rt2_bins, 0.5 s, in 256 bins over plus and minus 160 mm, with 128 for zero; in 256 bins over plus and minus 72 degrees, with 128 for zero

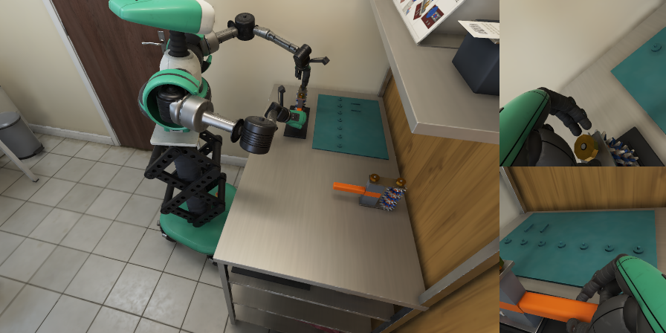R 525 67 89, 18 70 -69, 97 -25 -1, 9, tips 15 30 124, 16 64 126, 7 45 63, -10 43 56, -22 42 51. L 575 245 164, 1 -2 -100, -34 -94 1, 36, tips 15 -21 124, 23 -72 125, 6 -73 125, -10 -40 66, -21 -39 59. Base. Camera 261 -956 815, 2 70 -71, 100 -4 -1

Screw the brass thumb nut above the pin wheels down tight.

0 128 128 128 128 128 128 255 128 128 128 128 128 128 128 128 128 128 128 128 128 128 128 127 129 127 129 129 228 168 128 125 128 128 130 128 128 130 128 128 128 128 128 128 128 128 128 128
